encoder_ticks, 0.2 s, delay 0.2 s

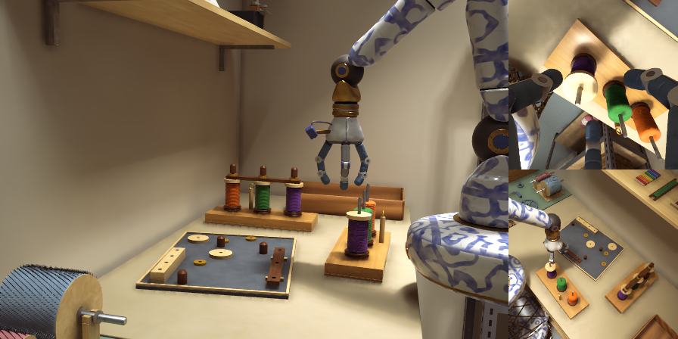R joints 12 6 -1 128 0 47 67, 378 -77 995, -1 -1 -100, 17 -98 0, 68, tips 0 -42 147, 36 21 146, -37 21 147. Torso joints 552. Base. Camera 258 1121 1189, 27 -95 -14, -96 -27 2
2189,2115,2038,3502,2042,2580,2811,68,0,-42,147,36,21,146,-37,21,147,552,0,0,2048

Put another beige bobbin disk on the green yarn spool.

2155,2305,2048,3333,2042,2560,2856,69,0,-42,147,36,21,146,-36,21,147,552,0,0,2048
